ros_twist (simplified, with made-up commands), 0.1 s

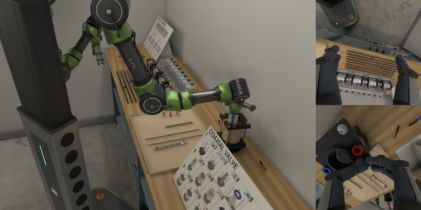R 457 -554 1029, -1 0 -100, -94 -34 1, 0, tips 0 -8 129, 12 3 128, -12 13 132. L 414 319 1136, 0 0 -100, 42 91 0, 126, tips 0 75 145, 12 -74 147, -12 -74 147. Base. Camera -518 -900 1780, 65 52 -55, 63 -78 1

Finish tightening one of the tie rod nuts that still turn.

right_twist: {linear: {x: 0.000, y: 0.000, z: 0.000}, angular: {x: 0.05, y: 0.07, z: -1.05}}
right_gripper: {position: 0.000}
right_thumb: {thumb_x: 0.000, thumb_y: 0.010, thumb_z: -0.001}
right_index: {index_x: 0.000, index_y: 0.000, index_z: 0.000}
right_middle: {middle_x: 0.000, middle_y: -0.010, middle_z: 0.000}
left_twist: {linear: {x: 0.000, y: 0.000, z: 0.000}, angular: {x: 0.00, y: 0.00, z: 0.00}}
left_gripper: {position: 0.126}
left_thumb: {thumb_x: 0.000, thumb_y: 0.000, thumb_z: 0.000}
left_index: {index_x: 0.000, index_y: 0.000, index_z: 0.000}
left_middle: {middle_x: 0.000, middle_y: 0.000, middle_z: 0.000}
cmd_vel: {linear: {x: 0.000, y: 0.000}, angular: {z: 0.00}}
